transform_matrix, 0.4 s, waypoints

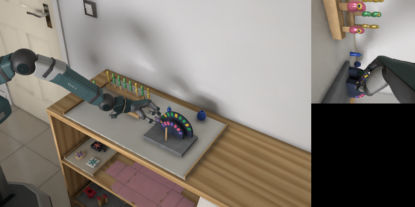R 655 548 75, 81 10 -58, 6 97 25, 9, tips 15 29 124, 15 64 125, 7 43 74. Base. Camera 1324 -399 1075, -46 64 -62, 82 58 0
matrix: -0.588 0.063 0.806 0.655 0.236 0.967 0.096 0.548 -0.774 0.247 -0.584 0.075; gripper: 0.009; thumb: 0.015 0.029 0.124; index: 0.015 0.064 0.125; middle: 0.007 0.043 0.074
base: 0.000 0.000 0.000

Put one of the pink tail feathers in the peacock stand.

matrix: -0.590 0.055 0.805 0.642 0.231 0.968 0.103 0.548 -0.774 0.246 -0.584 0.083; gripper: 0.010; index: 0.015 0.065 0.125
base: 0.000 0.000 -0.001
